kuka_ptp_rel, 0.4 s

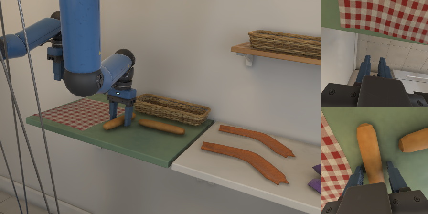R joints -15 1 95 0 -96 16, 434 -124 796, 0 0 -100, -3 -100 0, 54. L joints -1 8 104 0 -112 -88, 477 209 888, 0 0 -100, -100 -1 0, 20. Torso joints 717. Base. Camera -545 -754 1234, 86 41 -31, 46 -88 10

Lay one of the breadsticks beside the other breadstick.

R: GRIP(34.0)
